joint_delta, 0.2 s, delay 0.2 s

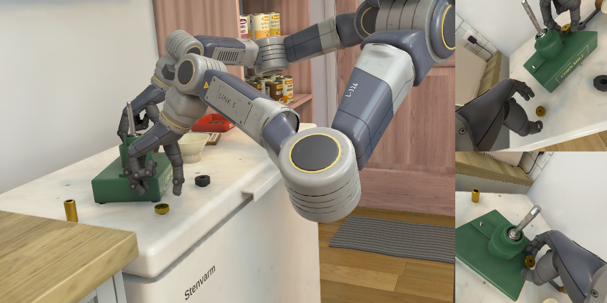R joints 19 76 -76 74 48 -71 44, 628 -42 931, 0 1 -100, 98 18 0, 38, tips 15 20 125, 24 73 126, 6 73 125, -10 40 65, -21 39 59. L joints 49 60 -76 103 41 -77 33, 531 169 903, 0 0 -100, -98 19 0, 55, tips 15 -12 125, 23 -82 125, 6 -82 125, -10 -40 66, -21 -39 60. Torso joints 542. Base. Camera 240 1001 1208, 18 -95 -27, -98 -16 -8

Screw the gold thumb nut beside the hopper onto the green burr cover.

R436523505383523538463501t500500500i500500500m500500500r500500501l500500500 L499499499500499500501501t500500500i500500500m500500500r500500500l500500500 B500500500
